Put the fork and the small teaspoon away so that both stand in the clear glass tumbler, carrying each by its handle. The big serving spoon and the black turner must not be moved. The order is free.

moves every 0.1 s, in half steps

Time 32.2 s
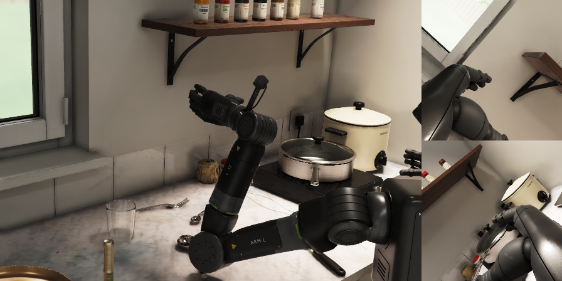C517 R643630639408497539539482590096t515488623i521606624m504606625r487607622l472604602e714698566 L509586625507504600598520492096t515512623i521394624m504394625r487393622l472396602e511665566

R503498499 L503498499
Lm500502500
Li498500500m500519499r500511501l500502501
Li496500500m500544485r500542494l502524507
Li495500500m502555462r502564467l506554496
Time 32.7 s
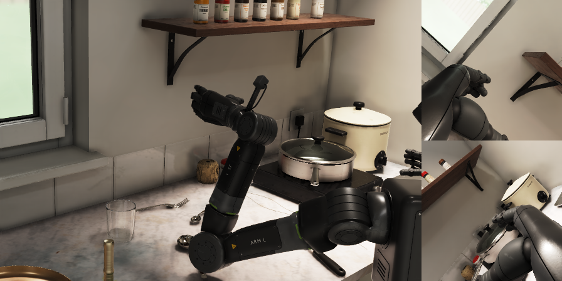C517 R643630639408497539539482590096t515488623i521606624m504606625r487607622l472604602e714698566 L509586625507504600598520492086t515512623i518395624m504427618r487422620l473410608e511665566

Lm502542456r503552448l507561468
Li498500500m502518468r502524456l504538454
Ll502512463
Lm500501494r500500495l500500483
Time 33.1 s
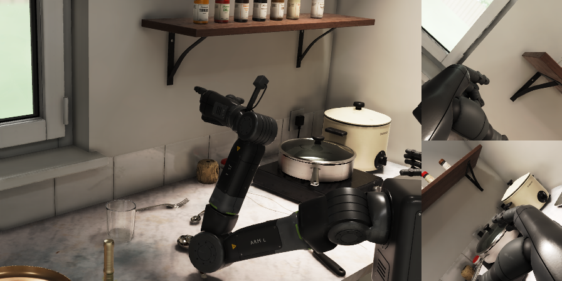C517 R643630639408497539539482590096t515488623i521606624m504606625r487607622l472604602e714698566 L509586625507504600598520492072t515512623i516395624m506456578r490460571l478461563e511665566

Li500501500m500500496r500499495l501500494
L502508513491500500500t500494501i500506501
L502522535479502500500t500489501i500511501
L503538554468502501500t500488501i499515498r500500499
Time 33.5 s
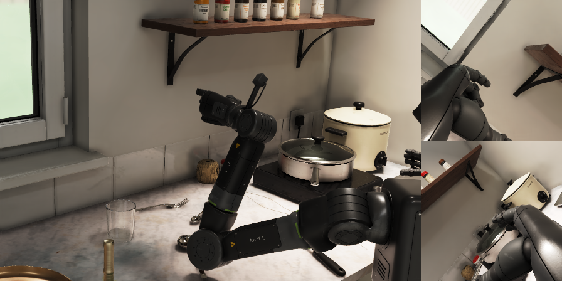C517 R643630639408497539539482590096t515488623i521606624m504606625r487607622l472604602e714698566 L509589629508513599598519490059t515504624i516404625m506456575r490460566l479461559e510663565

L503548563461502502500t500489499i499514492
L502554560458502502500t500489494i500513485
L503556558458502502500t500487485i501511485
L503558554461502502500t501489484i502510491
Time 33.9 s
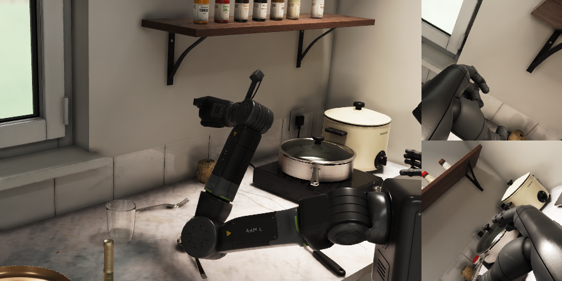C517 R643630639408497539539482590096t515488623i521606624m504606625r487607622l472604602e714698566 L509601640509539591597517484034t516488615i516422609m506456575r490460566l479461559e506657564

L502560551461502502500t501492488i502510497e486464497
L503564549460504503500t501490494i501506499
L501566548459502505500t501490498i501505500
L503566545459502505500t499498499i500504499m500500499
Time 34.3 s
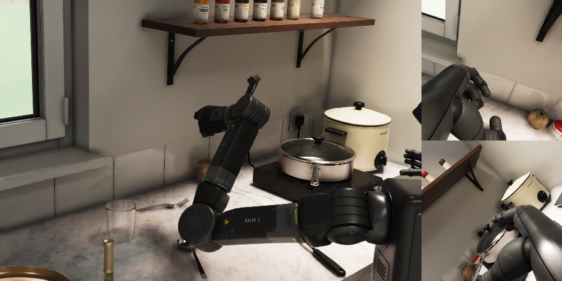C517 R643630639408497539539482590096t515488623i521606624m504606625r487607622l472604602e714698566 L509615650509563577597513478018t517477606i517431608m506456575r490460566l479461559e504651564

L504566543459502505500t500494498i501511496m500500497r500500497l500499498
L504570539460504503500t500500501i500501500m500501500r500500499l500500501
L504572539461504504500t501498501m500500501r500500501l500500501
L504572534460502506500t501499500i500499501m500500501r500500501l500500501
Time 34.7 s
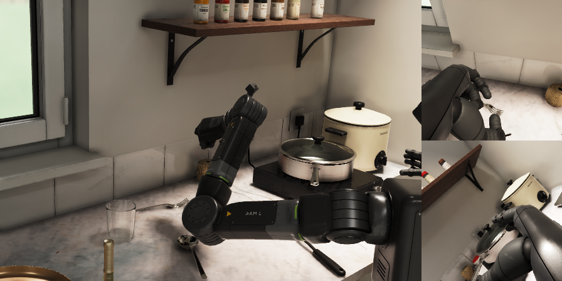C517 R643630640408497539539482590096t515488623i521606624m504606625r487607622l472604602e714698566 L509630657508581557596509473015t517475607i518433607m506457574r490460566l479461560e506649570

L504574531460502508500t500498500i499498501m500500501r500500501
L503574529460502508500t500499500
L504576527462502507500
L503576524461502509500
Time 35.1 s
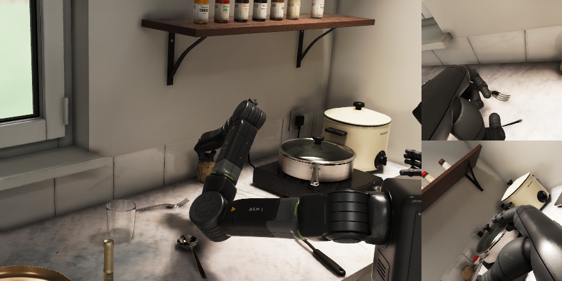C517 R643630640408497539539482590096t515488623i521606624m504606625r487607622l472604602e714698566 L510646662505594533595506470014t517474607i517432608m506457575r490460566l478461559e510649578

L504576522461502509500
L503578520461502509500
L504578518461502509500
L504580514460502511500
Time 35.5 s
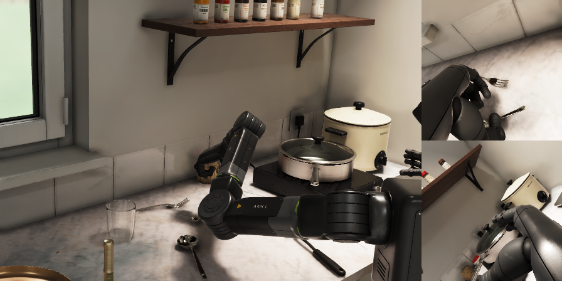C517 R643630640408497539539482590096t515488623i521606624m504606625r487607622l472604602e714698566 L509660665500599510595503468014t517474607i517432608m506457575r490460566l478461559e515651585

L503578511460502511500
L502576508463502510500e526504528
L502568505468502508500
L502544501478502507500
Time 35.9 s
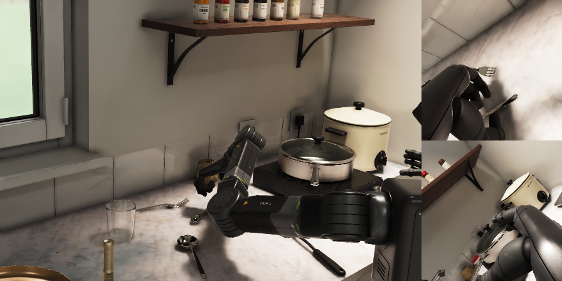C517 R643630640408497539539482590096t515488623i521606624m504606625r487607622l472604602e714698566 L509676666494598483594500466014t517474607i517432608m506457575r490460566l478461559e521652591

L503520499
hold
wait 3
L502496496
hold
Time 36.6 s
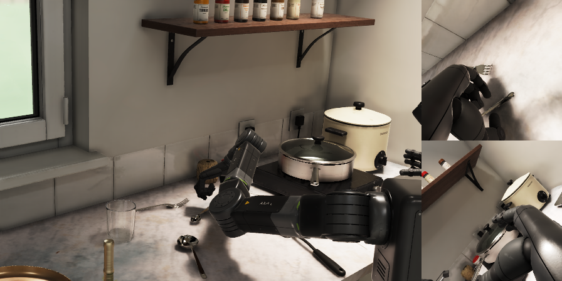C517 R643630640408497539539482590096t515488623i521606624m504606625r487607622l472604602e714698566 L509678666493598481594500465014t517474607i517432608m506457575r490460566l478461559e522652592

hold
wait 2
L499500497
L497504496
L496508495
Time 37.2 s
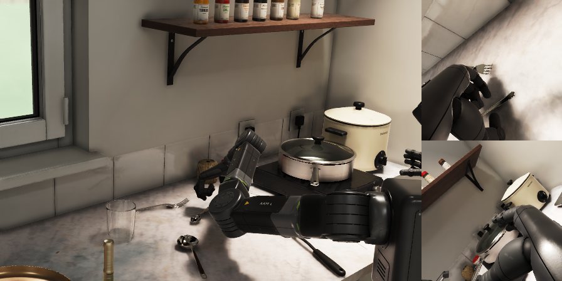C517 R643630640408497539539482590096t515488623i521606624m504606625r487607622l472604602e714698566 L509678665493598481594500465014t517474607i517432608m506457575r490460566l478461559e522652591

L496508495
L497508494
L497508494
L496508495
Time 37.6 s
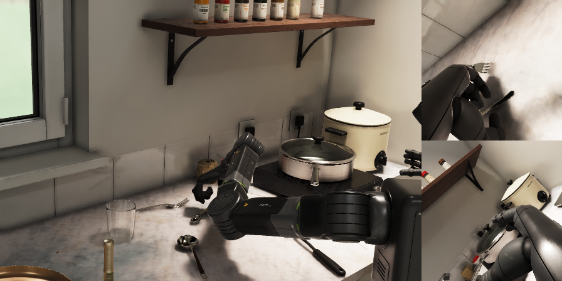C517 R643630640408497539539482590096t515488623i521606624m504606625r487607622l472604602e714698566 L508681665493598481594500465014t517474607i517432608m506457575r490460566l478461559e521653590

L496506495
L496508495
L496508495
L496508495
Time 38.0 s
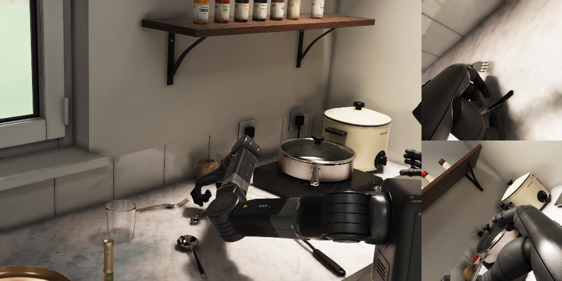C517 R643630640408497539539482590096t515488623i521606624m504606625r487607622l472604602e714698566 L507683664493598481594500465014t517474607i517432608m506457575r490460566l478461559e520654589

L494506494
L494506494
L494506494
L496508495
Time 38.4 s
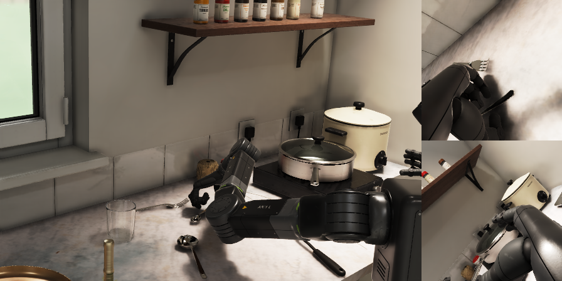C517 R643630640408497539539482590096t515488623i521606624m504606625r487607622l472604602e714698566 L505685663493598481594500465014t517474607i517432608m506457575r490460566l478461559e520655588

L496508495
L494508494
L494506494
L497506494
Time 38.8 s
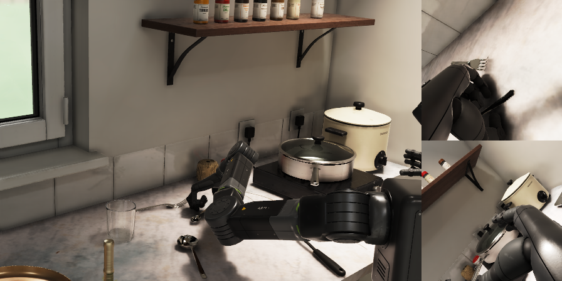C517 R643630640408497539539482590096t515488623i521606624m504606625r487607622l472604602e714698566 L504686663493598481594500465014t517474607i517433607m506457575r490460566l478461559e519656587

L503496499
Li500499501
L504496500
hold
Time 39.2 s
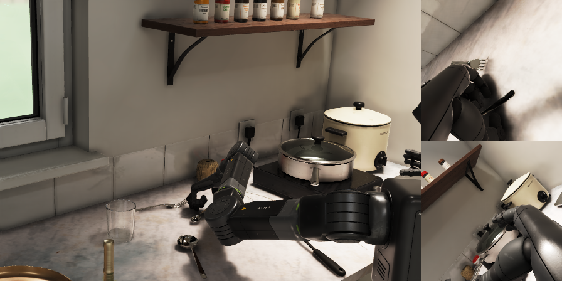C517 R643630640408497539539482590096t515488623i521606624m504606625r487607622l472604602e714698566 L504686663493598481594500465014t517474607i517432608m506457575r490460566l478461559e519656587

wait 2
L504498497
L506498497
L506498497498500499500
hold
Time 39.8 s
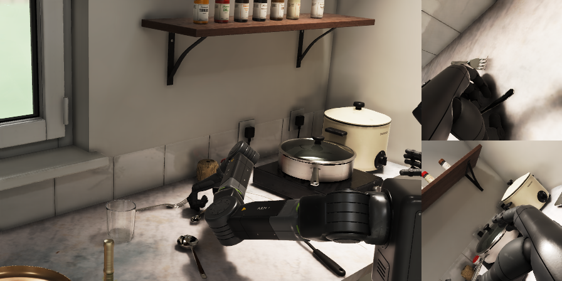C517 R643630640408497539539482590096t515488623i521606624m504606625r487607622l472604602e714698566 L505686663493598481594500465014t517474607i517432608m506457575r490460566l478461559e519656587

Lt500496500i500504500
Lt500495500i500505500
hold
Li500505500
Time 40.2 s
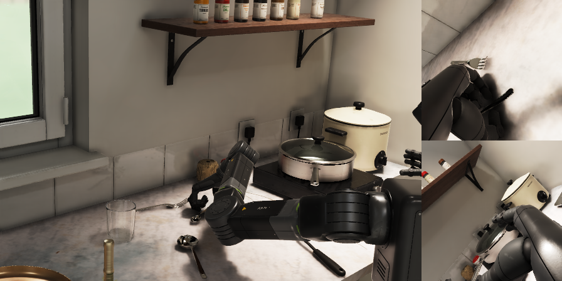C517 R643630640408497539539482590096t515488623i521606624m504606625r487607622l472604602e714698566 L505686663493598480594500465008t517470607i518436608m506457575r490460566l478461559e519656587

Li500505500
Lt500499500
Lt500498500i500505500
Lt500497500i500505501
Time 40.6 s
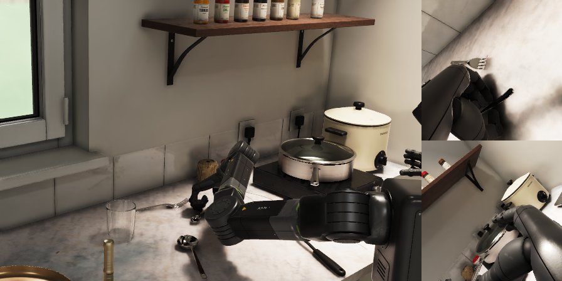C517 R643630640408497539539482590096t515488623i521606624m504606625r487607622l472604602e714698566 L505686663493598480594500465004t517468607i518440608m506457575r490460566l478461559e519656587

Lt500497500
Lt500497500i500505500
L504500497t501497500i501505500
Lt500497500i501505500
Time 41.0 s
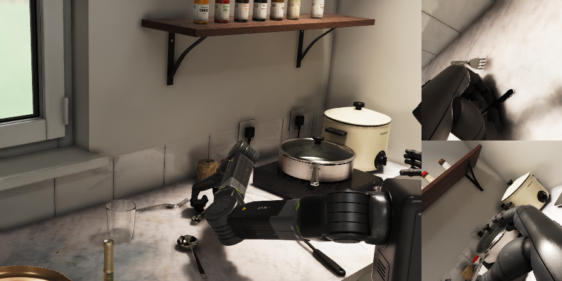C517 R643630640408497539539482590096t515488623i521606624m504606625r487607622l472604602e714698566 L505686663493598480594500465000t517465607i519445608m506457575r490460566l478461559e519656587

Lt500501499i500501499
L503500499t500498498i500503498m500500498r500500498l500500499
Lm500500497r500500497l501500497
L501498498t501496498m500500497
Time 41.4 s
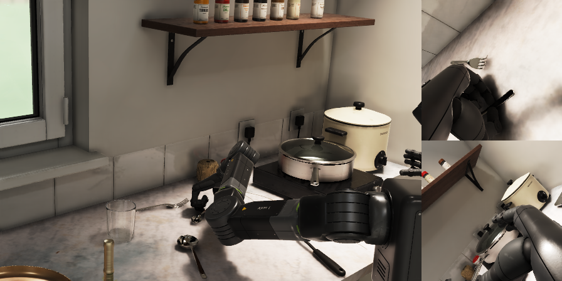C517 R643630640408497539539482590096t515488623i521606624m504606625r487607622l472604602e714698566 L505686663493598480594499465000t517465606i519446607m506457573r490460565l478461558e519656587

Li501503499m500500497r500500497
Lm500500497r500500497l500499498
Lm500500497
Lm500500497r500499498l500499498
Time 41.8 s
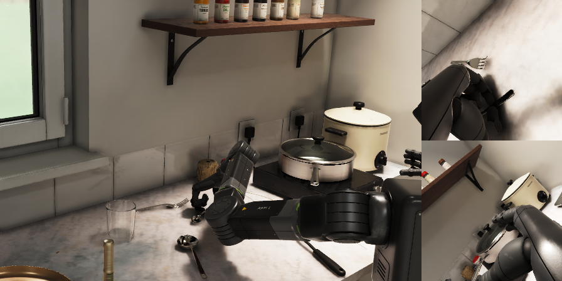C517 R643630640408497539539482590096t515488623i521606624m504606625r487607622l472604602e714698566 L505686663493598480594499465000t518464606i520447607m506457569r490460561l479460555e519656587

hold
L501496498
L501490498508500498500
L502482496516500495500
L501474494527500492500i500504498m500499500
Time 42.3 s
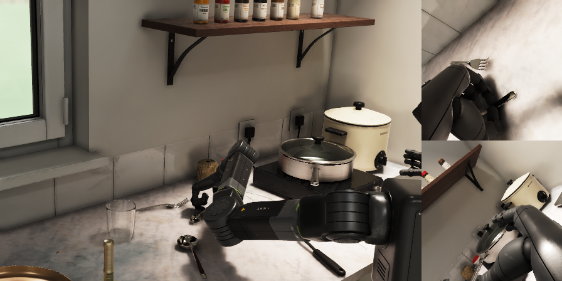C517 R643630640408497539539482590096t515488623i521606624m504606625r487607622l472604602e714698566 L505686663494598483594500465000t518464606i520447608m506457567r490459560l479459554e518656586

L499464493532500490500i500503499m500499499r500499499
L498460492534500487500t500498500i500502499l500500499
L498458490534500487500
L498456490534500487500
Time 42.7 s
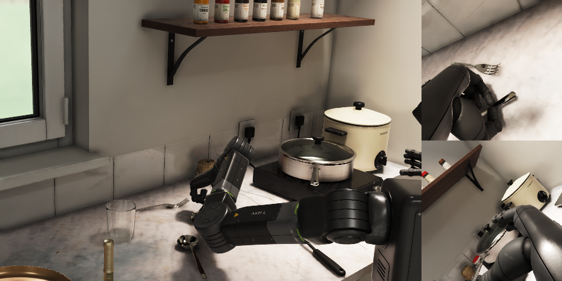C517 R643630640408497539539482590096t515488623i521606624m504606625r487607622l472604602e714698566 L505679663502600507594500465000t518464606i519447608m506456566r490458559l478459554e512656577

L499456488534500487500
L498454487534500487500
L497454485534500487500
L492444480531492494500e473482454
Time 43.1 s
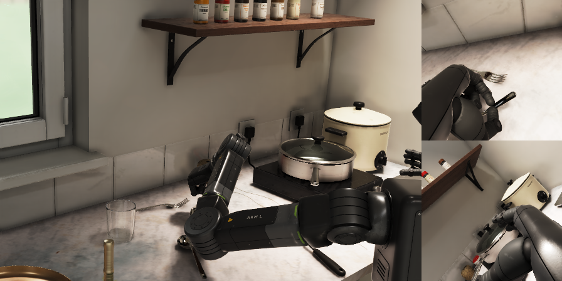C517 R643630640408497539539482590096t515488623i521606624m504606625r487607622l472604602e714698566 L504670661511595529594500465000t518464606i519447607m506456566r490458559l478459553e507656567

L487432473524480502500
L475422466520468509500
L462420464518464512500t500497498l501500501
L449426459518464512500i500503499l501500500
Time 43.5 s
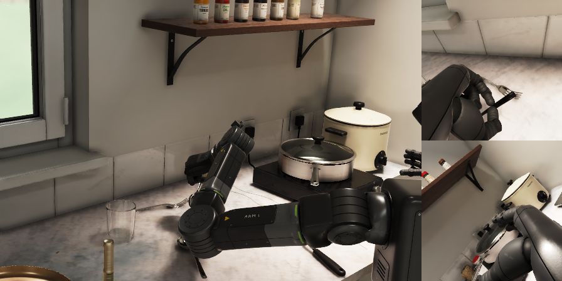C517 R643630640408497539539482590096t515488623i521606624m504606625r487607622l472604602e714699566 L499657656501589545598508483000t518464606i519447607m506456566r490458559l478459554e503651562

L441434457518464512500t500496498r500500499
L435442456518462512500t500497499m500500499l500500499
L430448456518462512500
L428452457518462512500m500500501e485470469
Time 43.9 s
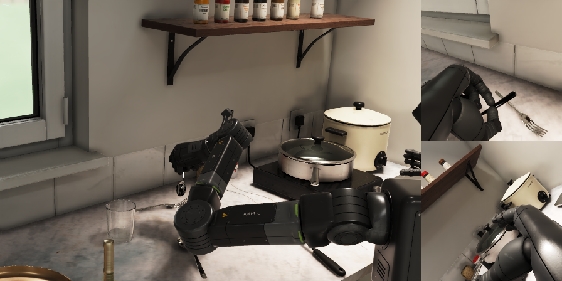C517 R643630639408497539539482590096t515488623i521606624m504606625r487607622l472604602e714699566 L486645648482582554598516508000t517464607i519448608m506456566r490458559l479459553e501647558

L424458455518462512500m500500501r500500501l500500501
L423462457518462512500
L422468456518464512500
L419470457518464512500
